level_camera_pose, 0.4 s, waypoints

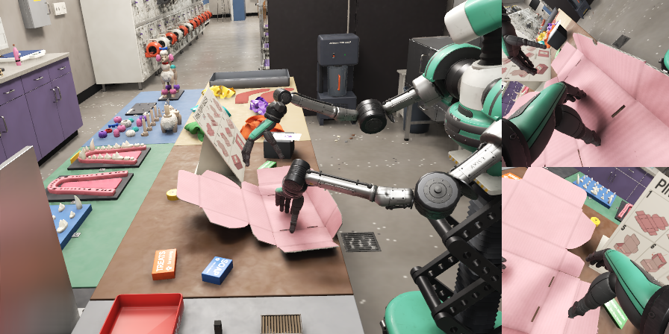R 15 569 1361, 16 96 -22, -99 16 -3, 96, tips 15 -12 123, 21 106 124, 4 106 125, -13 107 122, -28 103 103. L 86 660 1110, -13 99 2, -3 1 -100, 90, tips 14 5 125, 21 -98 127, 4 -101 125, -13 -102 122, -28 -101 104. Base. Camera 1476, -2 40 92, 100 5 0
R504642590516596478401516497096t500500500i500500500m500500500r500500500l500500500 L522665528487599502497501400090t500500500i500500500m500500500r500500500l500500500 B500500500

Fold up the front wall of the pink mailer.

R503643590516596478401516497096t500499500i499500500m500501500r500500501l500502499 L522666527487599502497501400072t501495501i500501500m500502500r500501500
